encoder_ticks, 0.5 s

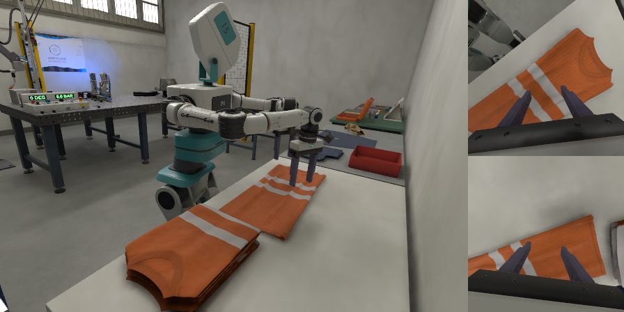R joints 90 22 -85 71 -91 94 -94, 557 -126 948, 0 1 -100, -60 -80 -1, 78. L joints 82 36 -76 107 86 -101 33, 431 139 947, 1 1 -100, 60 80 1, 78. Torso joints 357. Base. Camera 631 -1035 1349, -35 87 -34, 92 39 5
3071,2300,1082,2854,1008,3123,976,78,2986,2458,1180,3271,3030,900,2425,78,357,0,0,2048

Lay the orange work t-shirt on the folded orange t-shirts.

3071,2304,1082,2860,1007,3123,978,78,2986,2455,1180,3269,3029,900,2427,78,357,0,0,2103
